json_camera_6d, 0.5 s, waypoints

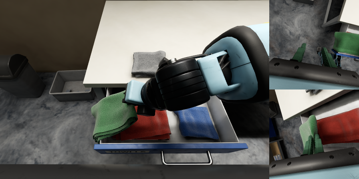R -6 39 396, -40 22 89, 91 24 35, 8. L -339 -12 265, 0 41 91, 100 1 0, 49. Base. Head 0 56. Camera 1202, 0 -56 -83
{"right": {"position": [-0.006, 0.039, 0.396], "rotation": [0.136, -0.946, 0.293, 0.908, 0.238, 0.346], "gripper": 0.008}, "left": {"position": [-0.339, -0.012, 0.265], "rotation": [0.009, -0.912, 0.410, 1.000, 0.008, -0.005], "gripper": 0.049}, "base": [0.000, 0.000, 0.000], "head": [0.001, 0.976]}

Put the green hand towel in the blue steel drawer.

{"right": {"position": [0.091, 0.086, 0.471], "rotation": [0.141, -0.892, 0.429, 0.896, 0.299, 0.328], "gripper": 0.004}, "left": {"position": [-0.339, -0.012, 0.265], "rotation": [0.009, -0.912, 0.410, 1.000, 0.008, -0.004], "gripper": 0.049}, "base": [0.000, 0.000, 0.000], "head": [0.003, 0.977]}
